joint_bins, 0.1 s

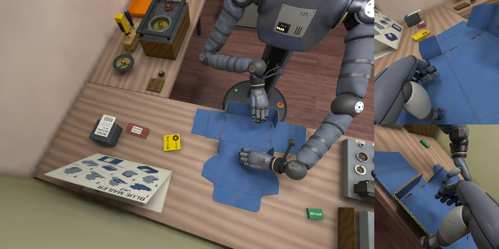R joints 26 22 -60 127 6 -78 39, 408 27 78, 19 12 -98, 82 52 22, 80, tips 15 -3 124, 21 92 126, 4 91 125, -12 92 122, -28 92 108. L joints 59 16 -58 41 108 -73 -65, 599 56 28, -25 -28 -93, -23 95 -22, 58, tips 2 -11 123, 21 -84 125, 4 -84 126, -12 -85 122, -28 -86 109. Torso joints 695. Base. Camera 885 -24 929, -30 -27 -91, -44 89 -11

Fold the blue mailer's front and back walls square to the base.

128 128 128 128 128 128 128 168 128 129 128 128 128 128 128 128 128 128 128 128 128 128 128 128 128 128 129 128 128 128 172 131 129 129 128 128 128 128 128 128 128 128 128 128 128 128 128 128 128 128
